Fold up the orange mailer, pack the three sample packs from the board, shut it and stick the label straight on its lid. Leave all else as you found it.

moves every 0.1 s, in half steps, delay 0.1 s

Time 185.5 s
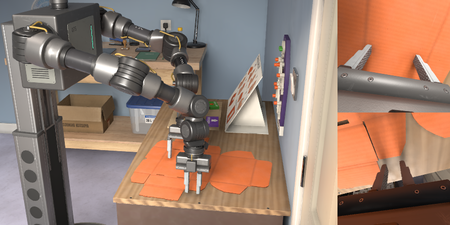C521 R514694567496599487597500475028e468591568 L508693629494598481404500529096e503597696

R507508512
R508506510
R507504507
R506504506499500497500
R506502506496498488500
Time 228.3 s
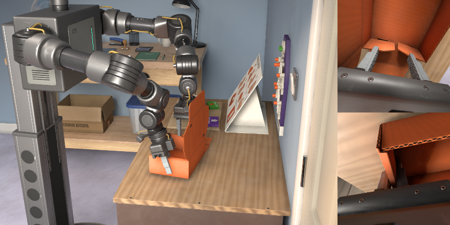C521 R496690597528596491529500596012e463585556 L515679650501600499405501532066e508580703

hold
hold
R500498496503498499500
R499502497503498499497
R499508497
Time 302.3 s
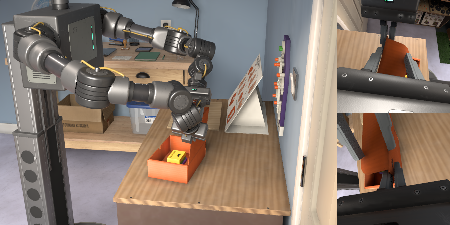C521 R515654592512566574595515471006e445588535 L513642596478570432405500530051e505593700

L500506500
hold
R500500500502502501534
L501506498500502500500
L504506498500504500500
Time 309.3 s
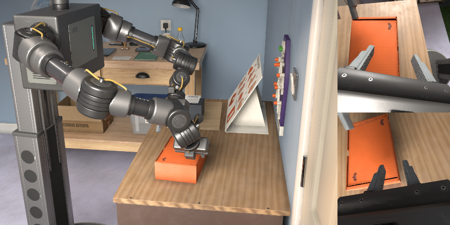C521 R514669592518573566597498475040e441594533 L496663632479576439415516550085e505606738

R427492517477500506500e472484473 L531488625505534477500
R456494509485500505500e487488487 L531484625502536478500
L528486626503536481500
R497502501 L528486626503536481500
L531488625504538483500
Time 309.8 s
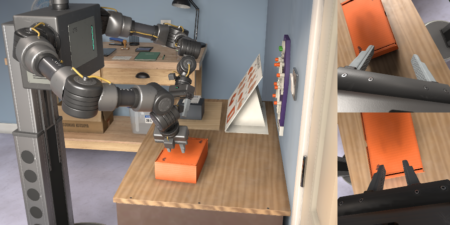C521 R501667595517582555597498474040e437592529 L503659663477582448437529573085e504596761

L531486625504538483500
L529486624503538485500
L527486624503538485500
L528486623503538485500
L530486622504536483500e475450553
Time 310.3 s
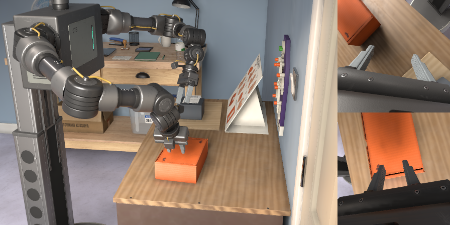C521 R501667595516582555597498475040e437593529 L510656695474587458469534589085e497586778

L531488625503536485500e478444548
L530496622501534487500e474444543
L529504624502530489500e476456537
L529514624504526491500e480460530
L530518619503522492500e481472521
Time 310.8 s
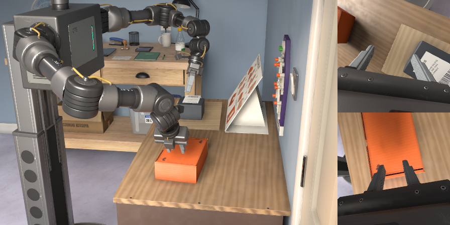C521 R501667595516582555597498475040e437593529 L517655726474590467499534594085e491574789

L528522618502520494500e488476518
L526524615502520494500e490484508
L524520599502518494500
L519516574502514497500
L513508542
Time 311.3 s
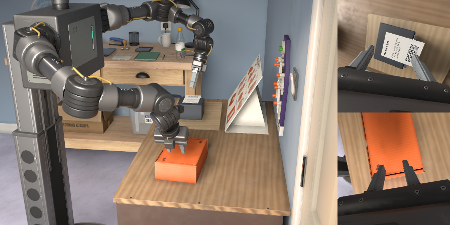C521 R501667595516582555597498475040e437592529 L524660754473592471517534593085e489570791

L505504515
hold
L498500499501500498500
hold
hold
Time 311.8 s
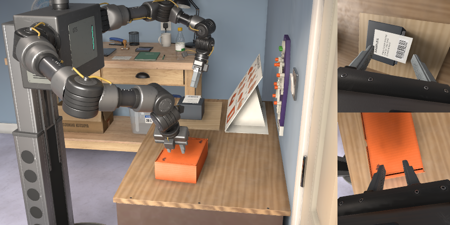C521 R501667595516582555597498475040e437592529 L525661757473592473519533593085e489571791

L500522500
L498546499
L496554495
L497548491
L497540486
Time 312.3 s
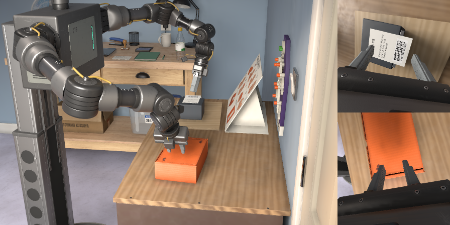C521 R502667595516582555597498475040e437592529 L524669756473592473519533593085e490575789

L495534485
L496520483
L497506486
L498494489
L497486493
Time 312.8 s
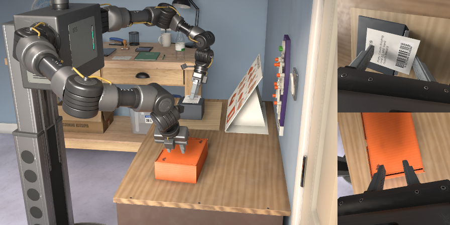C521 R502667595516582555597498475040e437592529 L524675753473593473519532593085e491578788

L497480491
L496476488
R498500499 L497474486
L496476483
L496480481
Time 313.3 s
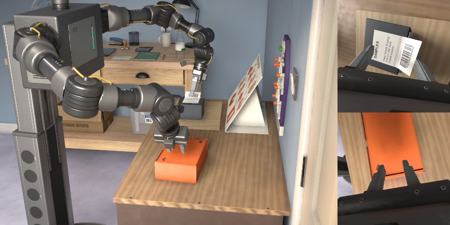C521 R501667595516582555597498475040e437592529 L523669751473593473519532593085e490575789

L496484481
L497492486
hold
hold
hold
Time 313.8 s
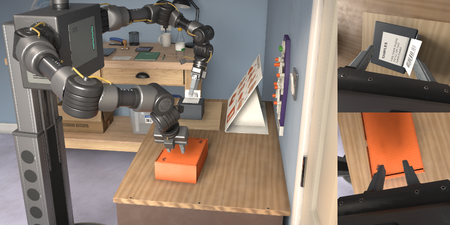C521 R501667595516582555597498475040e437592529 L522667747473593473519532593085e490575789

L502502508500500500460
L502506516500500500460
L503508521500500500460
L503508521500500500460
L504508519500500500460
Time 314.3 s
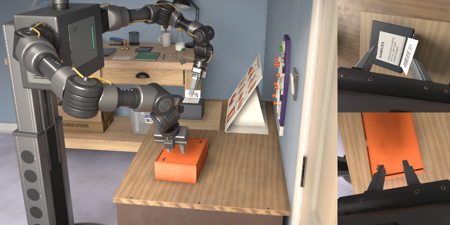C521 R501667595516582555597498475040e437592529 L523668750473593473519533593056e490575789

L504508519500500500460
L504508519500500500465
L504508519
hold
L498502499500500500500
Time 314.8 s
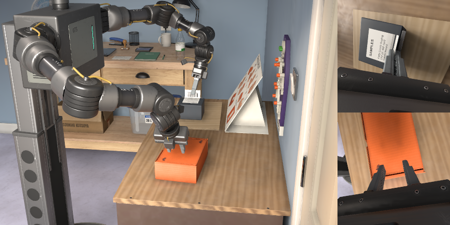C521 R502667595516582555597498475040e437592529 L524670756473592473519533593000e490576789

hold
hold
hold
R500500500500500500540 L498480489
L495458478
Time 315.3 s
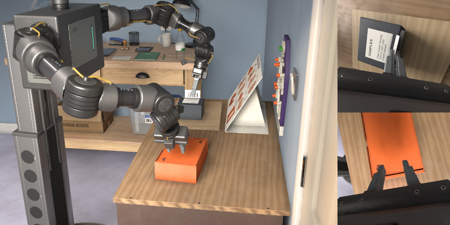C521 R501667595516582555597498475040e437592529 L524670756473593473518532593000e490575790

L494434465
L493428467e496462507
L493422467e496452502
L493420462500498500500e497448498
L491426444500490500500e497458498
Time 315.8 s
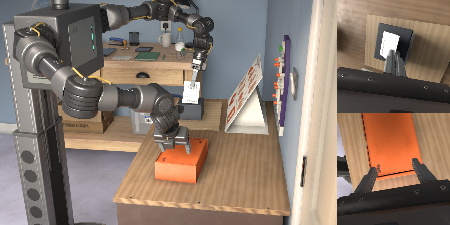C521 R501667595516582555597498475080e437593529 L523653748474593473519532593000e488565791

L491440422501482498500
L488462401502472497500
L489480388503466495500
L489490381504462493500
L491492382503460492500
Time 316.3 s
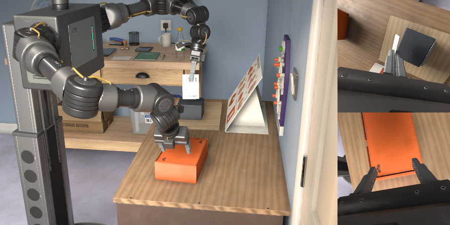C521 R501667595516582555597498475080e437593529 L520642726483594471500530596000e491563787

L491492382502460494500e535498449
L489494381502460494500e541492436
L489496381500460493500
L489500381497460493500
L489502381494460494500
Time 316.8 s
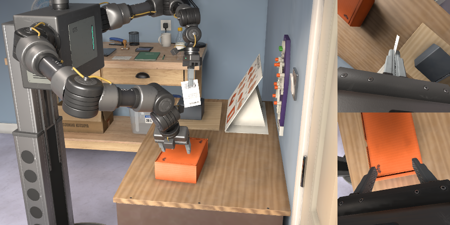C521 R501667595516582555597498475080e437593529 L518641696499595470469529591000e501562772

R500502500 L489506381494460494500
R501514503 L489504381494462494500e538500394
R501530503 L489504381494462494500e533494383
R502538501 L491504382494462494500
R502536501 L491506382492460495500
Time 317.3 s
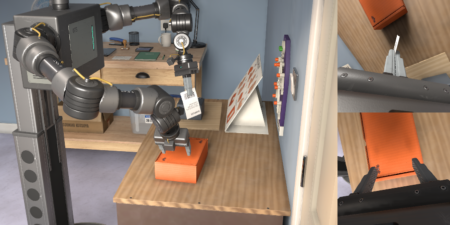C521 R502671595516582555597498475080e438595530 L516642666514594468443534574000e510562744

R501526503 L490510384489462495500
R502516501 L489514385489462495500
R500510500 L489516385487464494500
R497510501 L490516384487464494500e485514373
R497512501 L490518386487464494500
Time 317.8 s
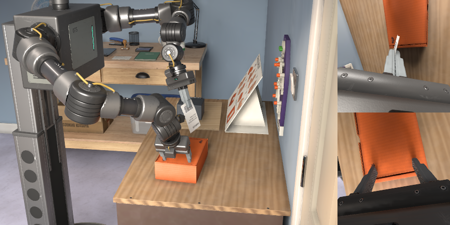C521 R502676596517582555597498475080e438598531 L513645637529590467424543549000e510567712

R497516501 L490516386487464494500
L493514400487468494500
L496512421489474495500
L499508457
L501504484498494499500
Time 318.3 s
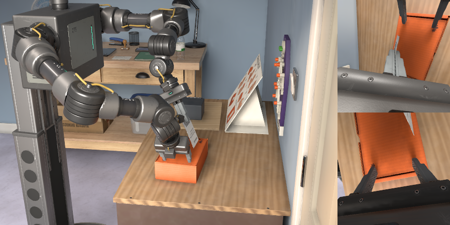C521 R502676596517581555597497475080e438598531 L511649612542585467416550522000e503571688

hold
hold
hold
hold
L506502499
hold
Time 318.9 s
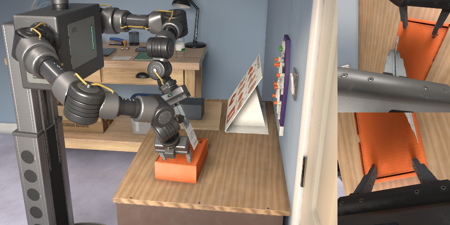C521 R502676596517581555597497475080e438598531 L511649612542585468416550521000e503571688

L506502499
hold
hold
L503502499
L503506499
L500522500
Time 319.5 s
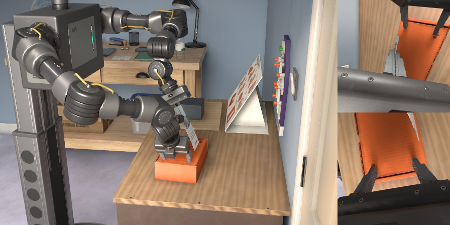C521 R502676596517581555597497475080e438598531 L512649612542585468416550521000e503572688

L497540501
L489546502
L483544504e500524496
L478538505
L475536505
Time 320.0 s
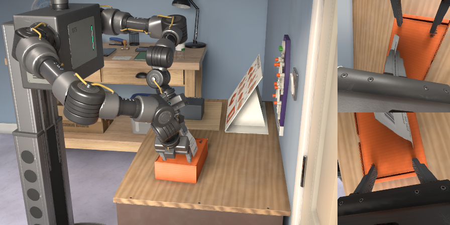C521 R502676596517581555597497475080e438598531 L508659613542585468416550521000e502578687

L474534507
L477532506
L478534507
L481536504
L486534503
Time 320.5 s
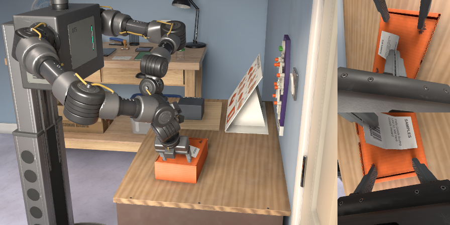C521 R502676596517581555597497475080e438598531 L502667614542585468416550521000e501584686

L489534502
L493530503
L494526501
L497514501
hold
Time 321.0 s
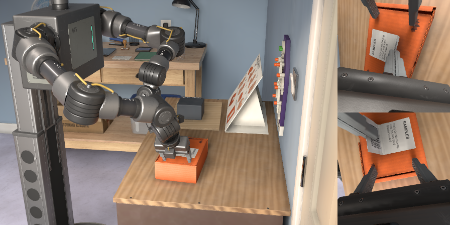C521 R502676596517581555597497475080e438598531 L500674615543584468416550521000e500590686

hold
L497500501502500501520
L497498501
L497496501
L497494501
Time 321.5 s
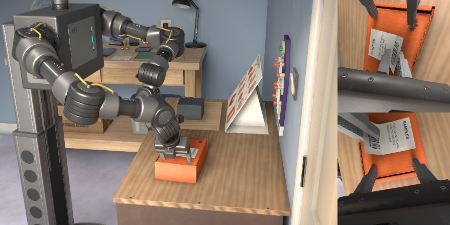C521 R502676596517581555597497475080e438598531 L499673615543585468416550522020e500589685

L486496503e500492496
L471496508e498490489
L463494509e496496488
L465496510500500500500e495502490
L478498505e497504493
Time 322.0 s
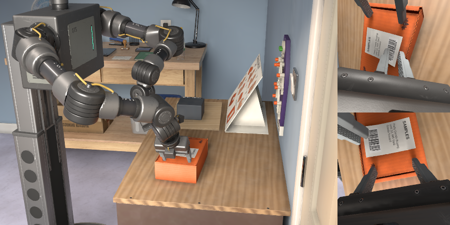C521 R502676596517581555597497475080e438598531 L492672617542585468416550521020e499588683

L492502502e499498494
hold
hold
hold
L518502488505500515540
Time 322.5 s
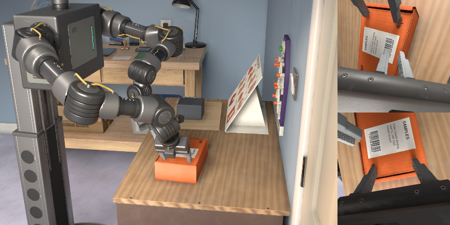C521 R502676596517581555597497475080e438598531 L491672617542585468416550522020e499588682

L535504475510500533540
L554504464512500548540
L558504459513500554540
L554504461512500551531
L542506465511502543500
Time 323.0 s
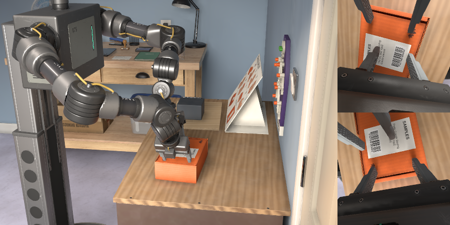C521 R502676596517582555597497475080e438598531 L502673609509597477404514525076e499587683

L526516479506500528500
L513522492
L504520500
L503514499
L503510499500500500500
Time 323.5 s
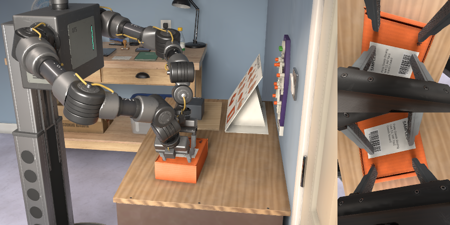C521 R502676596517582555597497475080e438598531 L505676607497598479403502525078e495589677

L503508499
L503506499
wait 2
L503506499500500500460
L503506499499500502460
L503506499501500503460
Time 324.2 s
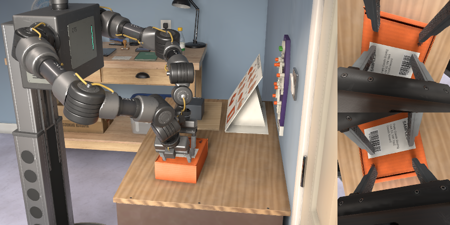C521 R502676596517582555597497475080e438598531 L506677607498598479403503525071e495590677

L497506501501500503460
L494506501502500501460
L497506501501500503472
hold
hold
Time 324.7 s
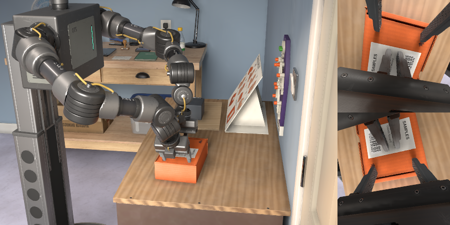C521 R502676596517582555597497475080e438598531 L506677607497598479403503525006e495590677

L500506507
L505506522
L509506537
L515506543
L514506538
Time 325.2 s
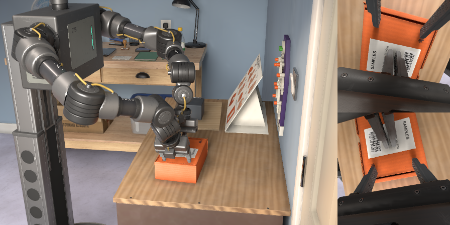C521 R502676596517581556597497475080e438598531 L506677610496598479403502525005e499590683

R498516499
hold
hold
hold
L503502499500500500500
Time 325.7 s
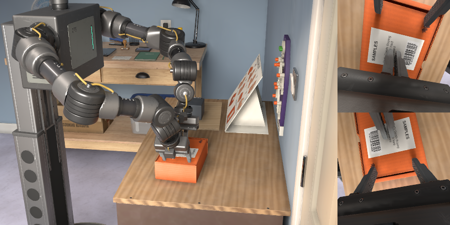C521 R502676596517581556597497475080e438598531 L507677614496598479403502525005e500590686

hold
hold
hold
L504502498500500500540
L504502498500500500540
L503502499500500500540
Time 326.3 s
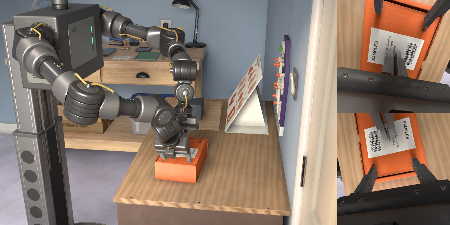C521 R502676596517581556597497475080e438598531 L507677614496598479403502525006e500590686

L501502498500500500540
L501502498500500500540
L504502498500500500540
L503502499500500500529
hold
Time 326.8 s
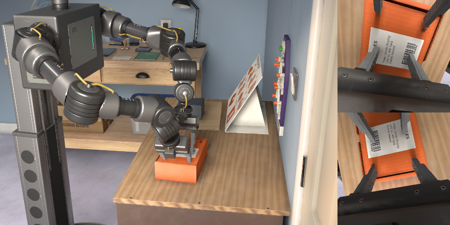C521 R502676596517581555597497475080e438598531 L507677614497598479403502525078e500590686

hold
hold
R497506498 L503494499502500501500
R497482498 L503470502
R492456490 L505448515
R482434472500498500500 L505440544
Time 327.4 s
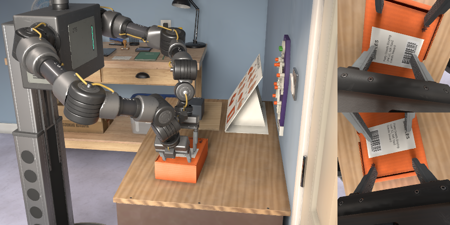C521 R502674595516582555597498475080e437596530 L508673614496598479403502525078e501587687

R469432449 L509448575
R460440433500500500500 L510460595
R459450428 L511470600
R459456423 L511474600e527480601
R461458427501500498500 L513476601e521482604
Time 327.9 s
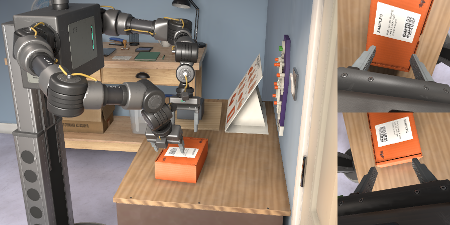C521 R494659581517582555597497475080e424586520 L510662634497598479403502525078e510581710

R465464439 L512476603e515482602
R472474458 L511474605e512462599
R487486480e484484492 L510474602e505456599
Re498492499 L510478595e500468595
L509480578e498482577
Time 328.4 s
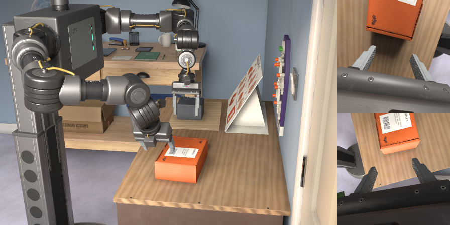C521 R487652569517581555597497475080e416582516 L513655659497598479403502525078e512573735

L506488557e497490556
L503492528
hold
L498500499500500500500
hold
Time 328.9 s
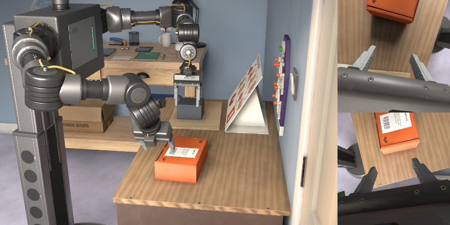C521 R487653570517581555597497475080e416582516 L514653669496598479403502525078e511572742

hold
L502500501
hold
hold
hold
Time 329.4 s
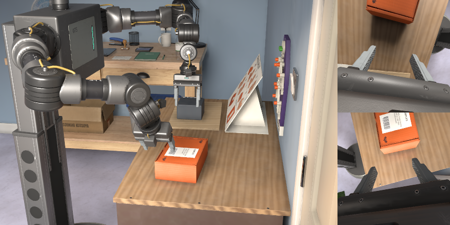C521 R487653570517581555597497475080e416582516 L514653669496598479403502525078e511572743

hold
hold
hold
hold
hold
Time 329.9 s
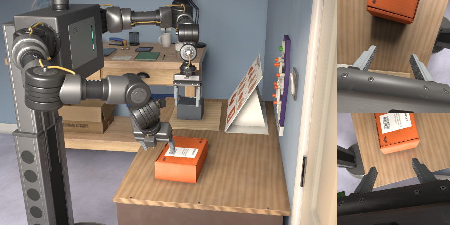C521 R487653570517581555597497475080e416582516 L514653669496598479403502525078e511572743

hold
hold
hold
hold
hold
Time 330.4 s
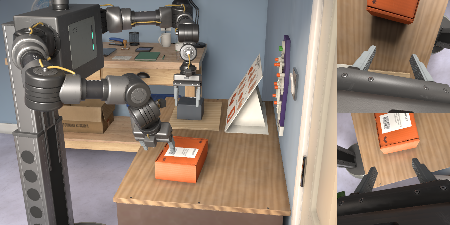C521 R487653570517581555597497475080e416582516 L514653669496598479403502525078e511572743

done
